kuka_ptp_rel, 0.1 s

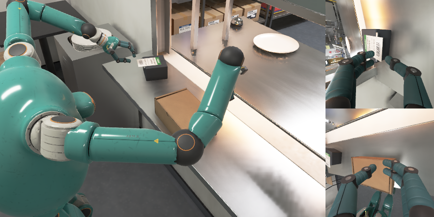R joints 80 59 -37 78 -89 90 -51, 595 -220 1096, 26 39 -88, 0 -91 -40, 14, tips 0 -16 146, 12 15 146, -12 15 147. L joints 109 103 -116 119 -109 17 -148, 517 347 1010, 71 -30 -64, -59 24 -77, 24, tips 0 21 146, 12 -20 146, -12 -20 146. Torso joints 474. Base. Camera -38 -872 1737, 41 67 -62, 85 -52 -1

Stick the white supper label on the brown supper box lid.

R: PTP_REL {A1 0.03, A2 -0.04, A3 -0.02, A4 -0.09, A5 -0.01, A6 0.00, A7 -0.04}
R: GRIP(13.9)
L: PTP_REL {A1 -2.67, A2 -0.99, A3 1.09, A4 -0.16, A5 -8.04, A6 -1.68, A7 8.01}
L: GRIP(24.0)
